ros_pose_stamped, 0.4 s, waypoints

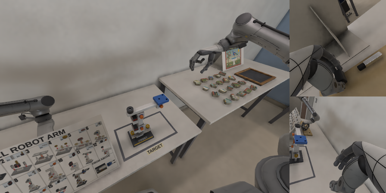R 622 -431 351, -10 25 -96, 50 85 18, 38, tips 14 23 134, 25 78 135, 7 77 136, -11 43 72. L 491 420 52, -3 -1 -100, 96 27 -3, 29, tips 15 -29 134, 26 -74 135, 7 -74 135, -11 -44 67. Base. Camera 139 -17 632, 74 -15 -66, -20 -98 0
right_pose: {position: {x: 0.6217, y: -0.4313, z: 0.3514}, orientation: {x: -0.249, y: -0.959, z: -0.112, w: 0.079}}
right_gripper: {position: 0.0379}
right_thumb: {thumb_x: 0.0141, thumb_y: 0.0234, thumb_z: 0.1338}
right_index: {index_x: 0.0255, index_y: 0.0777, index_z: 0.1353}
right_middle: {middle_x: 0.0070, middle_y: 0.0774, middle_z: 0.1355}
right_ring: {ring_x: -0.0106, ring_y: 0.0430, ring_z: 0.0716}
left_pose: {position: {x: 0.4913, y: 0.4204, z: 0.0520}, orientation: {x: -0.606, y: -0.796, z: 0.012, w: 0.007}}
left_gripper: {position: 0.0289}
left_thumb: {thumb_x: 0.0150, thumb_y: -0.0287, thumb_z: 0.1342}
left_index: {index_x: 0.0258, index_y: -0.0738, index_z: 0.1353}
left_middle: {middle_x: 0.0071, middle_y: -0.0739, middle_z: 0.1354}
left_ring: {ring_x: -0.0107, ring_y: -0.0440, ring_z: 0.0669}
base: {forward: 0.0000, left: 0.0000, turn_left: 0.000}

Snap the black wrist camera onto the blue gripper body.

right_pose: {position: {x: 0.6214, y: -0.4315, z: 0.3514}, orientation: {x: -0.249, y: -0.959, z: -0.113, w: 0.079}}
right_gripper: {position: 0.0378}
right_thumb: {thumb_x: 0.0142, thumb_y: 0.0232, thumb_z: 0.1338}
right_middle: {middle_x: 0.0070, middle_y: 0.0782, middle_z: 0.1355}
right_ring: {ring_x: -0.0106, ring_y: 0.0430, ring_z: 0.0708}
left_pose: {position: {x: 0.4915, y: 0.4204, z: 0.0835}, orientation: {x: -0.606, y: -0.796, z: 0.012, w: 0.008}}
left_gripper: {position: 0.0141}
left_thumb: {thumb_x: 0.0160, thumb_y: -0.0468, thumb_z: 0.1292}
left_index: {index_x: 0.0247, index_y: -0.0649, index_z: 0.1333}
left_middle: {middle_x: 0.0066, middle_y: -0.0657, middle_z: 0.1326}
left_ring: {ring_x: -0.0107, ring_y: -0.0450, ring_z: 0.0628}
base: {forward: 0.0002, left: 0.0000, turn_left: 0.000}
